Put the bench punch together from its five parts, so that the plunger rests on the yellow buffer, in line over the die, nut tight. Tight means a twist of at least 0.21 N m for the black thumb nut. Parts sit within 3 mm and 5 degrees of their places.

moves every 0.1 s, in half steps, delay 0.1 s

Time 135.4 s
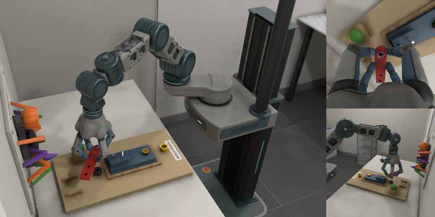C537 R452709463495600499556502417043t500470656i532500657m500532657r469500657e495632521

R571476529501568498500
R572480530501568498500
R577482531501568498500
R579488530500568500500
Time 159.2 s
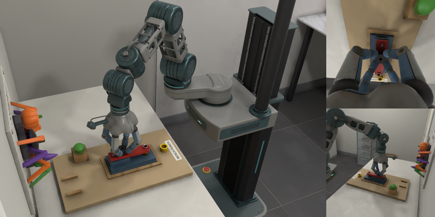C537 R472712470500600500529500596026t500478656i523500657m500522657r478500657e506619528

Rt500505498i490500496m499491496r509500496
R500496500500496500500t500499500i501500500m500500501r501500500
R500498500500466500500t500498500i502500500m500502500r498500500
R500498500500422500500t500497500i503500500m500503500r497500500
R499500502500392500500m500502499
R500500500500380500500
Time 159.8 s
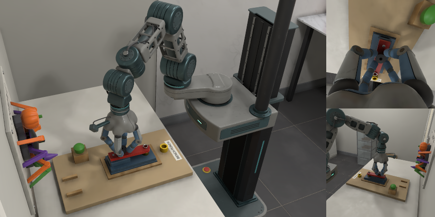C537 R472712470500600500502500600031t500475657i525500658m500525657r476500657e506619528

R500500500500378500500e493510507
R500500500501378498500t500499500i502500500m500501500r498500500
R499500502501380498500
R500502500500380500500t500499500m500501500r498500500
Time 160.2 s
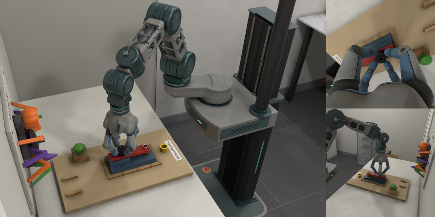C537 R472712470500600500424500565034t500474657i527500658m500527657r474500657e505621529

R503500500498378499500t500499501
R502498501500378500500t500499501m500501501
R499500502500380500500
R500500500500380500500
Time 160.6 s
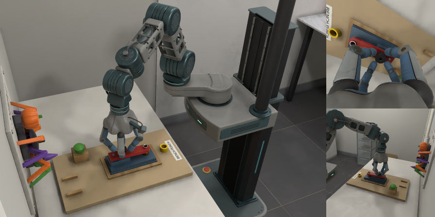C537 R472712470500600500402500482036t500472657i528500658m500528657r472500657e504621529

R500500500500378500500
R500500500500378500500
R500500500500380500500e496510505
R500500500500380500500
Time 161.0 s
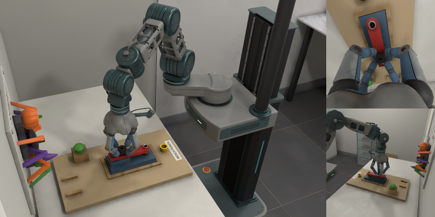C537 R472712470500600500452500412037t500472658i528500658m500528658r472500657e504622530

R500500500500378500500
R500500500500378500500
R500500500500380500500
R499500502500380500500
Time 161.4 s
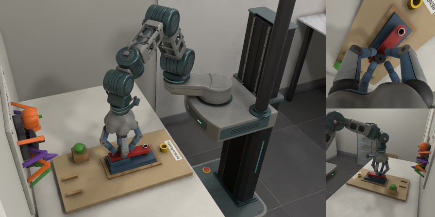C537 R472712470500600500538500408037t500472658i528500658m500528658r472500657e504623531

R500500500500378500500
R501500498499378502500
R500498500499380502500
R499498502500380500500
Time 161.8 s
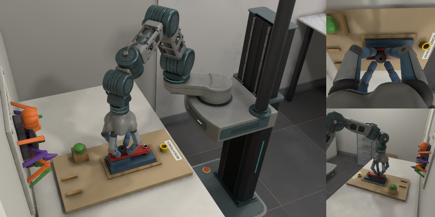C537 R472712470500600500596500471037t500472658i528500658m500528658r472500657e504624531

R500500500500380500500
R500502500500378500500e498508503
R502500501500404500500
R500500500500452500500
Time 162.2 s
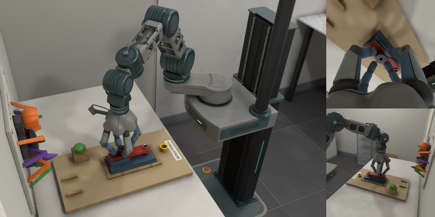C537 R472712470500600500583500556037t500472658i528500658m500528658r472500657e503625531

hold
hold
hold
R500498503500506500500t500506500i495500500m500494500r504500501
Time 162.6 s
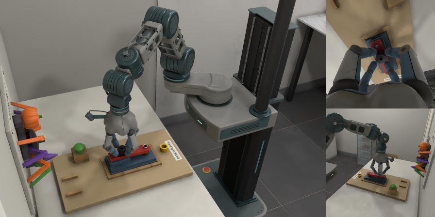C537 R472712470500600500569500572037t500472658i528500658m500528658r472500657e503625531

R500500503500510500500
R500500500500518500500t500506500i495500500m500494500r505500500
R500500500500530500500t500501500i495500500m500494500r506500500
R500500500500564500500t500502499i499500499m500497499r502500499
